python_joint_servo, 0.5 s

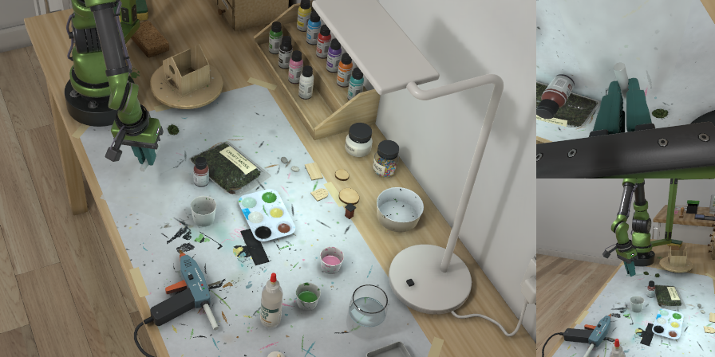R joints 53 13 5 130 0 52 -170, 218 -180 70, 7 22 -97, -99 -13 -10, 10. Camera 921 -1383 1491, -22 64 -73, 93 37 4
arm.servo_j([0.928, 0.224, 0.096, 2.268, 0.008, 0.915, -2.975])
arm.gripper.move(0.010)

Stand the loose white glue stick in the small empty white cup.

arm.servo_j([0.762, 0.020, 0.155, 2.356, -0.247, 0.450, -2.485])
arm.gripper.move(0.000)
